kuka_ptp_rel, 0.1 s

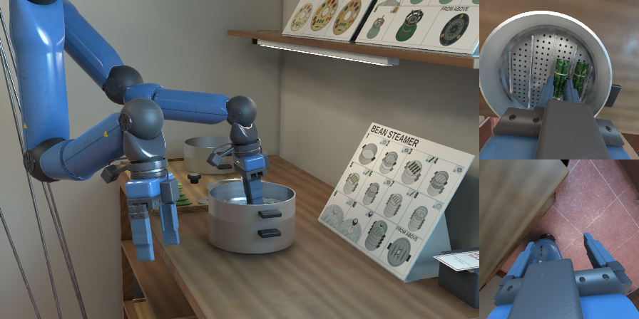R joints 60 -4 123 0 -108 -24, 251 -516 150, 9 -15 -98, -60 -80 7, 94. L joints -42 42 47 -7 -81 43, 553 -176 106, 18 0 -98, 0 -100 0, 24. Torso joints 772. Base. Camera 39 -1585 559, 31 92 -23, 95 -32 1

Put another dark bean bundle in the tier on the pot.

L: PTP_REL {A1 -0.02, A2 -0.13, A3 -0.08, A4 -0.01, A5 0.21, A6 0.05}
L: GRIP(20.8)
